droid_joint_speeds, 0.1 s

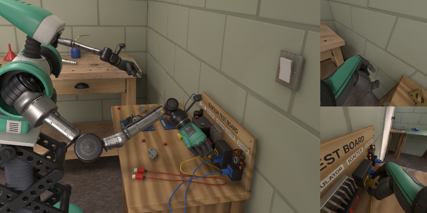R joints 56 23 -24 78 -11 -89 107, 711 -353 51, 57 -2 -82, 4 -100 5, 16, tips 15 24 124, 15 67 125, 6 44 72, -10 40 65, -22 39 57. L joints 28 105 -24 122 46 -44 130, 560 410 141, 61 -36 -71, -50 -86 1, 15, tips 14 -26 124, 15 -68 125, 7 -43 74, -10 -41 66, -22 -39 60. Torso joints 179. Base. Camera 311 -1246 598, 21 91 -36, 98 -21 3

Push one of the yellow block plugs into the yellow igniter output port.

[-0.31, 0.04, 0.11, 0.31, -0.17, 0.26, 0.46, 0.81, 0.000, 0.000, 0.000, -0.002, 0.009, 0.001, 0.000, 0.000, 0.000, 0.001, 0.000, 0.009, 0.000, 0.000, 0.000, 0.00, 0.00, 0.00, 0.00, 0.00, 0.00, 0.00, 0.84, 0.000, 0.000, 0.000, 0.000, 0.000, 0.000, 0.000, 0.000, 0.000, 0.000, 0.000, 0.000, 0.000, 0.000, 0.000, 0.000, 0.000, 0.000, 0.00]
